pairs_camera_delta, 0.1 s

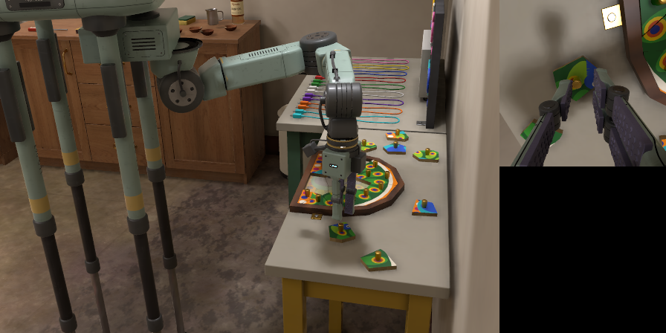R 195 90 1260, 5 89 44, 52 -40 75, 24. Base. Camera 707, -5 -90 -44

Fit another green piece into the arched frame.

position x=+0 y=+9 z=-5 rotation rx=-0.5 ry=+0.0 rz=-0.6 | base forward=+0 left=+0 turn_left=+0.0
